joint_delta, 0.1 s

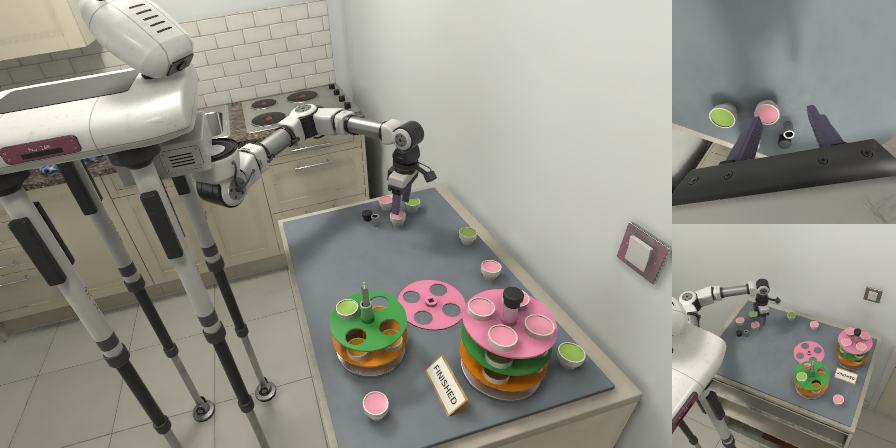R joints -45 96 87 101 82 98 -12, 727 -33 121, -8 8 -99, -70 -71 0, 63. Torso joints 688. Base. Camera 372 -1018 808, 12 81 -58, 97 -23 -11

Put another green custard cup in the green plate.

R511502536416513510577500 B500500500
